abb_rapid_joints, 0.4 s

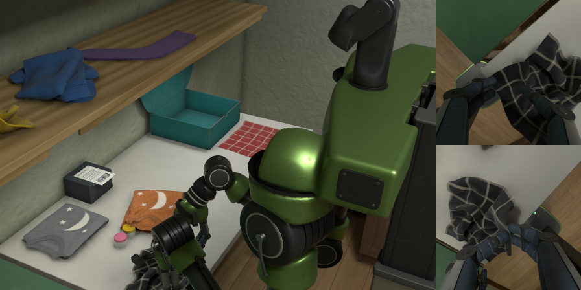R joints -21 -1 131 15 -93 162, 429 -54 94, 0 0 -100, -70 -71 0, 0, tips 0 -7 142, 12 8 145, -12 9 145. L joints -18 -6 131 16 -88 160, 421 80 63, 0 0 -100, 73 -68 0, 41, tips 0 30 146, 12 -29 147, -12 -29 147. Torso joints 537. Base. Camera -134 902 1040, 40 -77 -49, -88 -47 3
T_ROB_R: MoveAbsJ [-21.4,-0.6,131.1,15.0,-92.7,162.0], vmax, fine, tool0;
T_ROB_R: g_MoveTo 0.0;
T_ROB_R: Set_thumb [0.0,-6.8,141.8];
T_ROB_R: Set_index [11.5,8.2,144.8];
T_ROB_R: Set_middle [-11.5,8.9,144.9];
T_ROB_L: MoveAbsJ [-18.0,-5.9,130.7,15.6,-87.5,159.6], vmax, fine, tool0;
T_ROB_L: g_MoveTo 41.3;
T_ROB_L: Set_thumb [0.0,29.8,145.8];
T_ROB_L: Set_index [11.5,-28.6,146.8];
T_ROB_L: Set_middle [-11.5,-28.7,146.7];
Set_torso [536.8];
Set_base [0.0,0.0,0.0];

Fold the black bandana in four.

T_ROB_R: Set_thumb [0.0,7.6,134.4];
T_ROB_R: Set_index [11.5,-4.3,139.4];
T_ROB_R: Set_middle [-11.5,-4.9,138.9];
T_ROB_L: MoveAbsJ [-18.5,-7.3,128.8,15.4,-84.3,159.1], vmax, fine, tool0;
T_ROB_L: g_MoveTo 41.4;
T_ROB_L: Set_thumb [0.0,29.8,145.7];
T_ROB_L: Set_index [11.5,-28.6,146.7];
T_ROB_L: Set_middle [-11.5,-28.8,146.6];
Set_base [0.2,-0.2,0.0];
